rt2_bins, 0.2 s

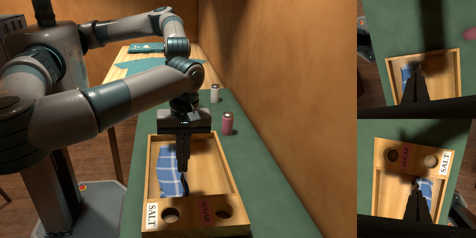R 501 -458 112, -3 1 -100, -100 0 3, 3. L 501 -232 113, -3 0 -100, 100 0 -3, 3. Base. Camera 464 -980 556, 5 87 -49, 100 -7 -2

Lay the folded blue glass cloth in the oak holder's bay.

0 146 128 111 128 128 128 254 146 128 111 128 128 128 254 128 128 128
